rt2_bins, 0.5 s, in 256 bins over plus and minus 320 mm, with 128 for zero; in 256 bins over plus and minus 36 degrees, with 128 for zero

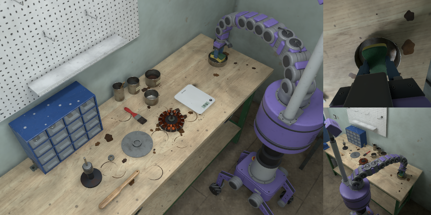R 678 -183 959, 1 0 -100, 9 -100 0, 46. Base. Camera -310 1262 2323, 49 -44 -75, -67 -74 1

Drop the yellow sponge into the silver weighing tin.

0 128 128 117 128 128 128 139 128 128 128
